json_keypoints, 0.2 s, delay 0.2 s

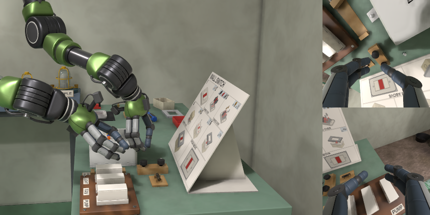R 600 -221 143, 82 0 -57, 0 -100 0, 37, tips 0 -28 145, 12 27 146, -12 26 146. L 609 -6 85, 22 -8 -97, 31 95 0, 22, tips 0 18 143, 12 -21 145, -12 -21 145. Base. Camera 887 -1170 468, -19 96 -22, 98 20 2
{"right": {"points": [502.0, -220.5, 211.7, 600.3, -192.0, 143.0, 600.4, -249.1, 143.0], "thumb": [0.0, -27.6, 145.4], "index": [11.5, 26.8, 146.4], "middle": [-11.5, 26.4, 146.2]}, "left": {"points": [582.5, 3.0, 201.9, 616.1, 14.0, 85.3, 602.8, -26.3, 85.3], "thumb": [0.0, 18.4, 142.7], "index": [11.5, -21.0, 144.9], "middle": [-11.5, -21.2, 145.0]}, "base": [0.0, 0.0, 0.000]}

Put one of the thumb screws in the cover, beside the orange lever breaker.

{"right": {"points": [502.0, -220.2, 211.7, 600.4, -191.5, 143.0, 600.4, -249.1, 143.0], "thumb": [0.0, -27.9, 145.5], "index": [11.5, 26.7, 146.1], "middle": [-11.5, 26.7, 146.3]}, "left": {"points": [582.3, 3.5, 182.9, 618.6, 21.5, 66.3, 600.4, -33.5, 66.5], "thumb": [0.0, 28.4, 145.6], "index": [11.5, -27.1, 146.3], "middle": [-11.5, -26.4, 146.4]}}
